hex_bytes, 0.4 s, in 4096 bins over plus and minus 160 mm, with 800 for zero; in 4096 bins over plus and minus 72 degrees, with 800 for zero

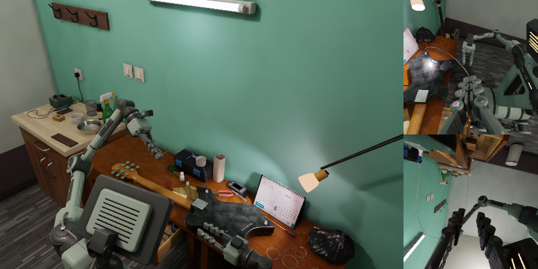R 38 857 725, -79 0 61, -61 -1 -79, 26. L -150 641 900, 58 57 -58, -42 -41 -81, 0. Camera 1788, 2 52 86, 100 -3 0

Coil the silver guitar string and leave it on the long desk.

800800800800800800C6FBED9E472176E96077DFFA
